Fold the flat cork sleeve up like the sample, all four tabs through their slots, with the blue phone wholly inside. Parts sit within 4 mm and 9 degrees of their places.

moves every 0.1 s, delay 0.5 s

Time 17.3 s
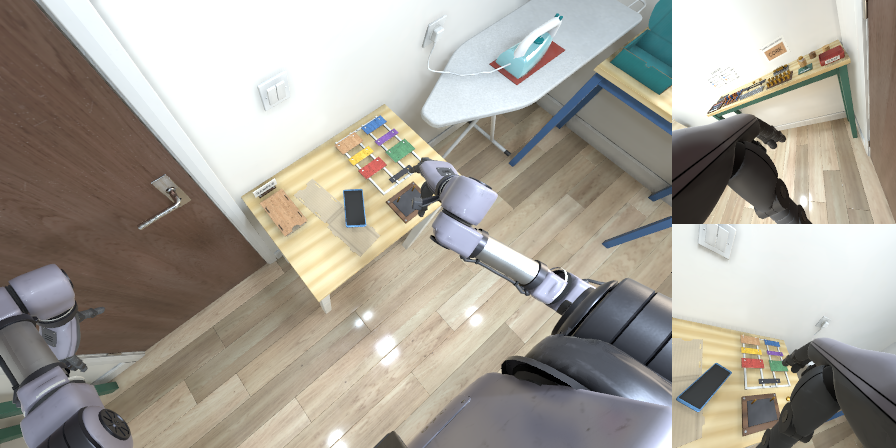C569 R553667337493600506497494600096t515488623i526605624m505606625r484606622l460602603e619629255 L351687253497600507539494592096t515512623i526395624m505394625r484394622l460398603e417617214 E462569

hold
Lm500502500
Lm500519499r501511501l500502501
Lm500544485r504542494l505524507
Lm500555462r505563467l511553495
Li500501500m500540457r503550448l512560467
Lm500517470r501521458l507537454
Lm500504487r500503480l501509466
Li500499500m500501494r500501493l499498485
Lm500500495r500500495l500499494
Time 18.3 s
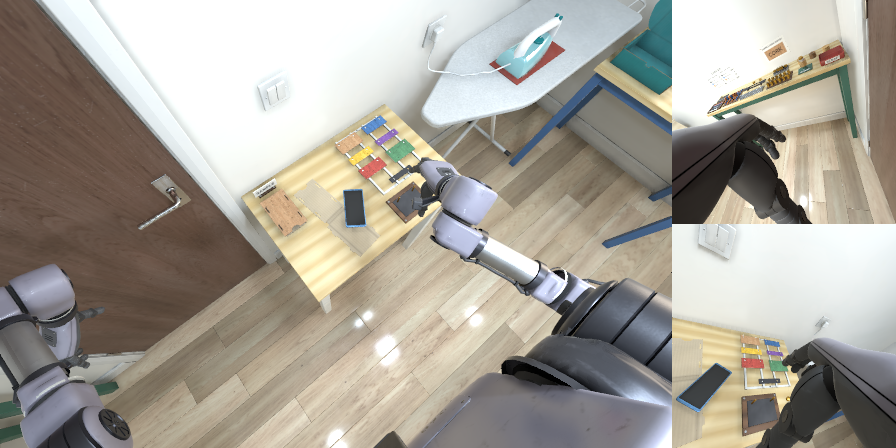C569 R553667337493600506497494600096t515488623i526605624m505606625r484606622l460602603e619629255 L351687253497600507539494592086t515512623i526395624m505429617r487424620l464414609e417617214 E462569

Rt507504501i500503499m500501500
Rt537527501i501509496m500509499r500504499
Rt557557487i503525486m500522495r499514495l499505497
Rt549581466i504532477m500538483r497528485l498510493
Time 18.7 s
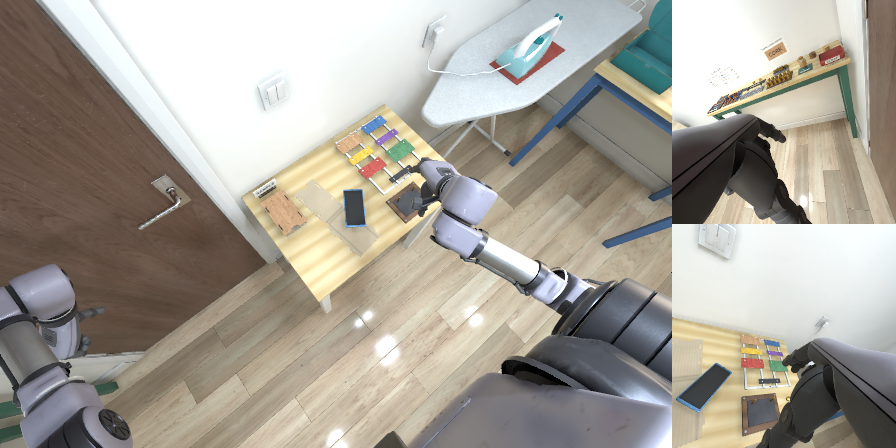C569 R553667337493600506497494600096t515488623i526605624m505606625r484606622l460602603e619629255 L351687253497600507539494592071t515512623i526396624m505457578r489460571l473463564e417617214 E462569

Rt509586453i503529476m500535479r497530480l496517486
Rt485560465i502515485r498521484l496516484
Rt481529483i500504496r499509492l498507493
Rt490508497i500498502m500500499
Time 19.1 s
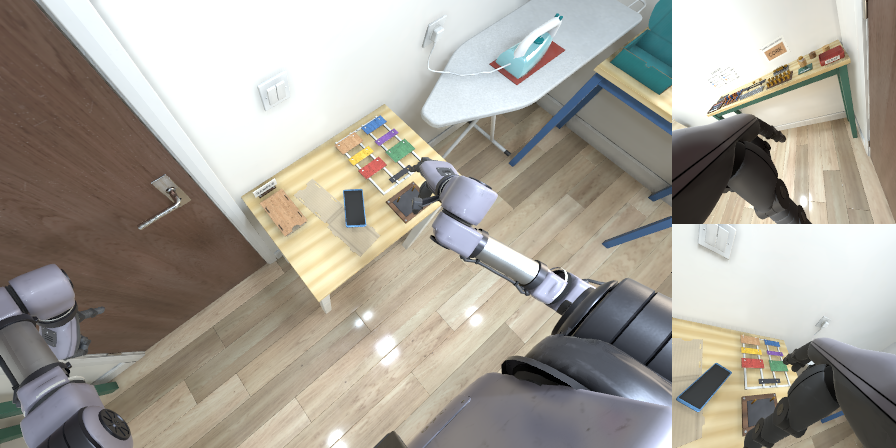C569 R553667337493600506497494600094t540502625i526611622m505612625r484609621l460602603e619629255 L351687253497600507539494592072t515512623i526395625m505457574r489460567l473462560e417617214 E462569

Rt495494506i497475519m500473518r501489509l500501498
Rt491479512i494441528m500427518r505448520l505477513
Rt481466511i492420519m500402483r508409497l513437508
Rt470457501i494435504m500425454r507416458l516423476
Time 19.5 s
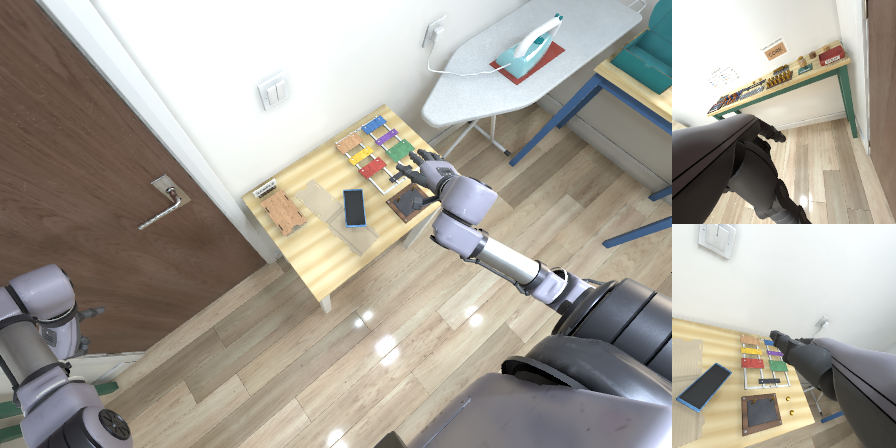C569 R553667337493600506497494600034t566597578i530640601m505651604r480641601l456619589e619629255 L351687253497600507539494592072t515512623i526395625m505457574r489460567l473462560e417617214 E462569

Rt470463494i497464496m500468456r503454448l510449458
Rt482479494i499486497l503482466
Rt491490497i500496499m500499494l500498488
Rt498499497i500496499r500500497l500500495
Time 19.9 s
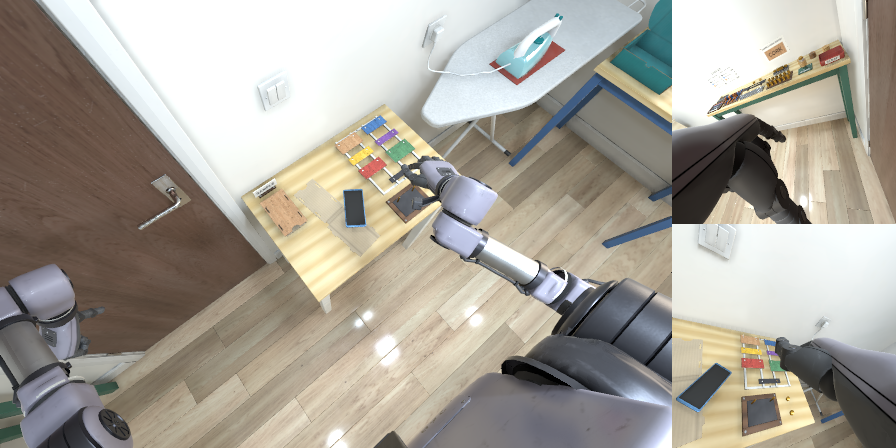C569 R553667337493600506497494600000t555588585i525600626m505597625r484607619l460605600e619629255 L351687253497600507539494592072t515512623i526395625m505457574r489460567l473462560e417617214 E462569

R500500501t498498499 L500502498499500501500
R499500502502500501500t499499498i500499500 L500505494496500503500
R497499504504499502500t499499498l500500499 L500510487492499507500
R495498506506498503500t499500499 L501515479487499512500
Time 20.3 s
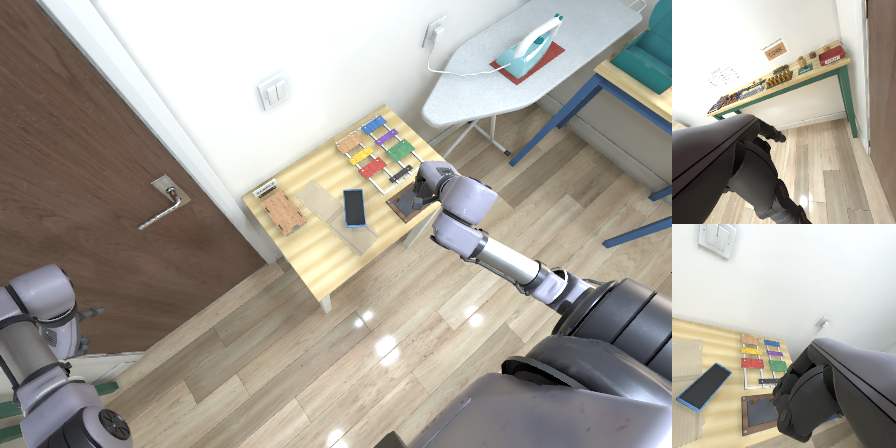C569 R553667337493600506497494600000t524546583i521549625m505544576r489540568l473537564e619629255 L351687253497600507539494592072t515512623i526395625m505457574r489460567l473462560e417617214 E462569

R493496508509496504500 L502519473483501517500
R491496508511495506500 L503519470480503521500
R489495508512494506500 L503514471478506525500
R487494508513493506500 L503508476478509527500
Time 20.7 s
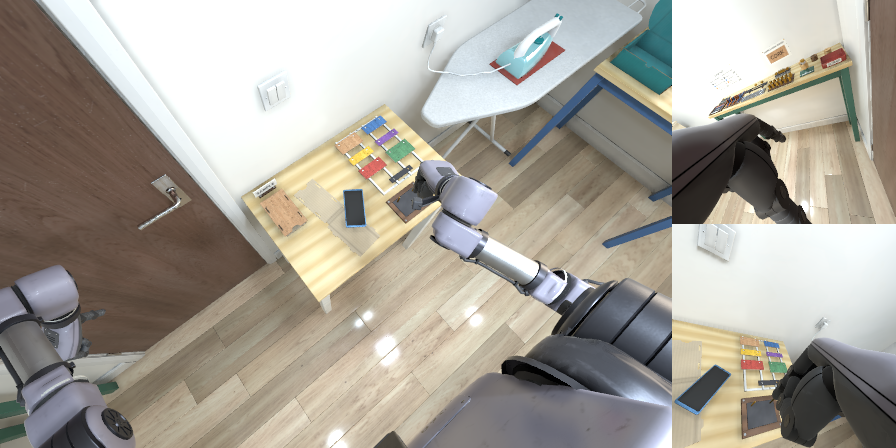C569 R553667338493599508497492600000t522544581i520547625m505543575r489540566l473538560e618630255 L351688251494600504539499592072t515512623i526395625m505457574r489460567l473462560e418617214 E462569

R486493506512492506500 L503501485480513528500
R485493504512491506500 L504495493483517527500
R484493502512490505500 L507490504485520527500
R484494500511490505500 L510487512486522526500
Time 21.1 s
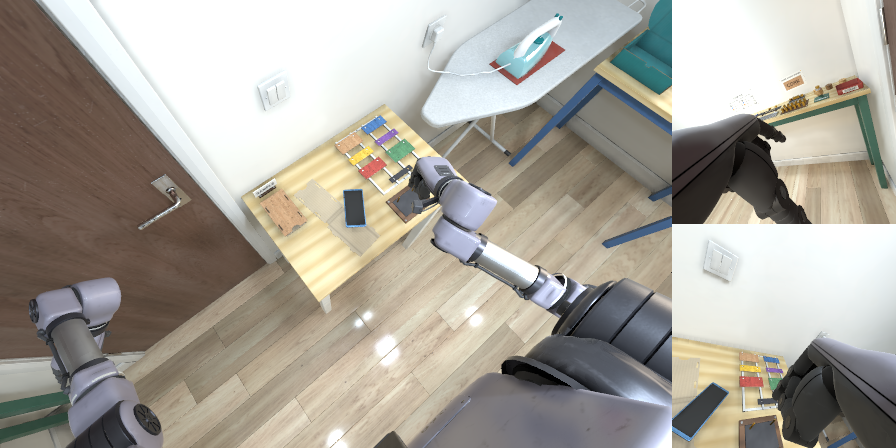C569 R549665341485597520492478597000t521544580i520546624m505543575r489540566l473538560e619630252 L351696238469593479537532587072t515512623i526395625m505457574r489460566l473462560e424623214 E462569

R482494500510489505500 L512483522488525525500
R481495498510488504500 L516481529490528524500
R480495496510487504500 L522480535492530523500
R478496496510487504500 L526478541493532522500
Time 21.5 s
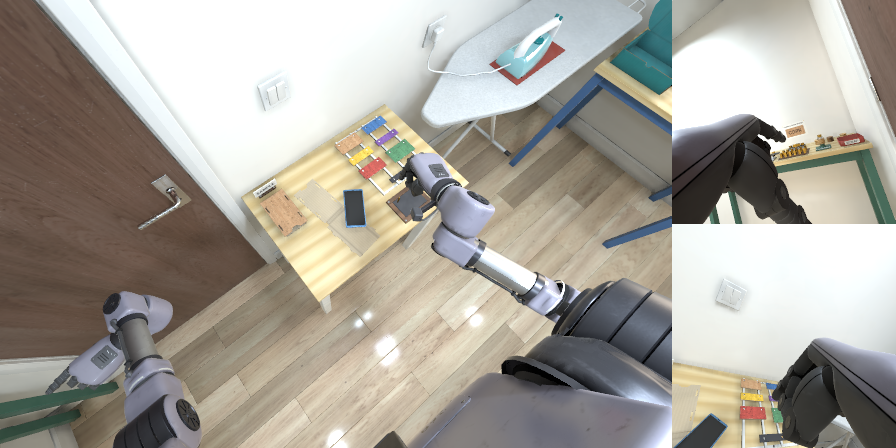C569 R543662344475590535483460590000t521544580i520546624m505543575r489540566l473538560e618630249 L350694232431565468533567567072t515512623i526395625m505457574r489460566l473462560e435631215 E462569

R478497496509486503500 L532479544494533520500
R477498494508486502500 L537478546494533519500
R477498494508486502500 L543478548494534518500
R476500494507485502500 L548478548494535518500
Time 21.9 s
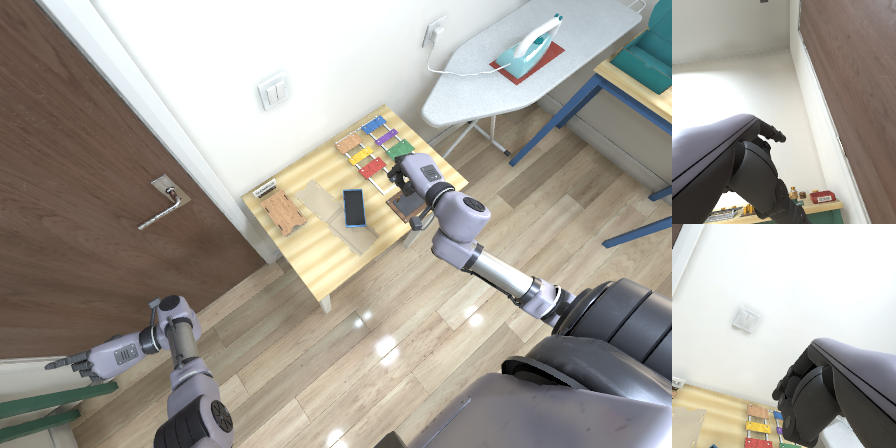C569 R535659344463583543472446579000t521544580i520546624m505543575r489540566l473538560e617631247 L355686243406533491526586543072t515512623i526395625m505457574r489460566l473462560e446637214 E462569

R476502494506484501500 L553479545493535517500
R476503494506484500500 L557480542493535516500
R476503493506484500500 L560483537491533516500
R475504494505484500500 L562485533490533516500
